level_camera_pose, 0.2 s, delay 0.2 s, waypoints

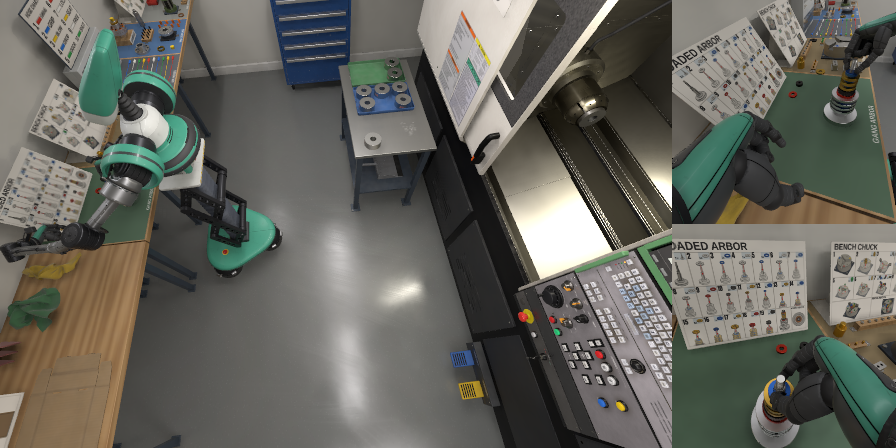R -1200 1174 821, -23 86 -46, -88 1 47, 7, tips 16 32 124, 16 62 125, 6 45 63, -10 43 56, -22 42 51. L -1257 1159 514, 37 87 33, 67 -1 -74, 35, tips 15 -13 125, 15 -81 125, 7 -44 74, -10 -41 66, -21 -39 60. Base. Camera 1361, -2 90 43, 100 2 0
R200794455477586454412501547007t500500500i500500500m500500500r500500500l500500500 L186790378537587533567499426035t500500500i500500500m500500500r500500500l500500500 B500500500

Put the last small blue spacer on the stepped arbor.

R200795456477586455412501547000t500505498i501493498m500500501 L186790379538586533567499426035t500501500
